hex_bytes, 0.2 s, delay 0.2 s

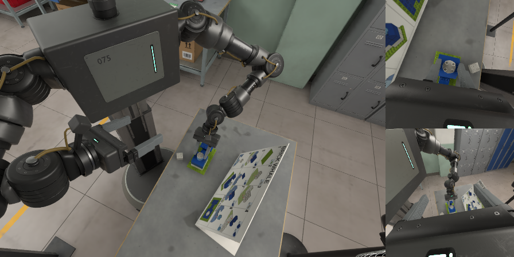R -116 386 265, 63 31 71, 77 -22 -60, 110. L 58 813 424, -25 85 -46, -89 -2 45, 41. Base. Camera 1715, 2 82 57, 100 -3 0

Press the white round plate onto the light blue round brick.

8008008008008008000007E880D67880F8027EA449800800800
